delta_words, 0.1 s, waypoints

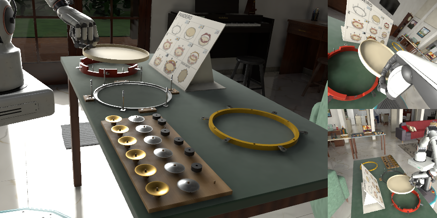R -316 324 1405, 13 99 -3, 91 -13 -40, 0, tips 24 57 153, 26 75 156, 9 64 90, -14 60 80, -31 60 72. Base. Camera 426, 2 38 92, 100 -6 0

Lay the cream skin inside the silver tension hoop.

R right 29 up 1 near 64 tipnear 1 cw 1t503515492i503485491m500500500r500500500l501499501 B500501500
